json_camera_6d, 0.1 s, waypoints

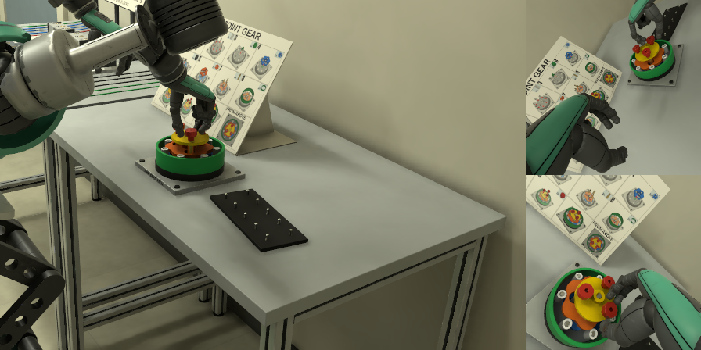R -155 -99 1410, -6 91 41, 73 -24 64, 33, tips 15 23 124, 24 71 126, 6 71 126, -10 41 64, -22 40 57. L -369 -255 1583, -6 91 41, -99 -10 6, 36, tips 15 -21 125, 24 -72 126, 6 -72 125, -10 -40 66, -21 -39 59. Base. Camera 1469, 7 -91 -41
{"right": {"position": [-0.155, -0.099, 1.410], "rotation": [-0.679, -0.339, 0.651, 0.731, -0.238, 0.639], "gripper": 0.033, "thumb": [0.015, 0.023, 0.124], "index": [0.024, 0.071, 0.126], "middle": [0.006, 0.071, 0.126], "ring": [-0.010, 0.041, 0.064], "little": [-0.022, 0.040, 0.057]}, "left": {"position": [-0.369, -0.255, 1.583], "rotation": [-0.098, 0.404, -0.909, -0.993, -0.099, 0.063], "gripper": 0.036, "thumb": [0.015, -0.021, 0.125], "index": [0.024, -0.072, 0.126], "middle": [0.006, -0.072, 0.125], "ring": [-0.010, -0.040, 0.066], "little": [-0.021, -0.039, 0.059]}, "base": [0.000, 0.000, 0.000]}

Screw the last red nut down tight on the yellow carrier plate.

{"right": {"position": [-0.154, -0.098, 1.410], "rotation": [-0.925, -0.212, 0.314, 0.373, -0.357, 0.856], "gripper": 0.034, "thumb": [0.015, 0.022, 0.124], "index": [0.024, 0.071, 0.126], "middle": [0.006, 0.072, 0.125], "ring": [-0.010, 0.041, 0.066], "little": [-0.022, 0.040, 0.058]}, "left": {"position": [-0.369, -0.256, 1.582], "rotation": [-0.109, 0.405, -0.908, -0.992, -0.105, 0.072], "gripper": 0.036, "thumb": [0.015, -0.022, 0.124], "index": [0.024, -0.072, 0.126], "middle": [0.006, -0.072, 0.125], "ring": [-0.010, -0.040, 0.066], "little": [-0.021, -0.039, 0.059]}, "base": [0.000, 0.000, 0.001]}
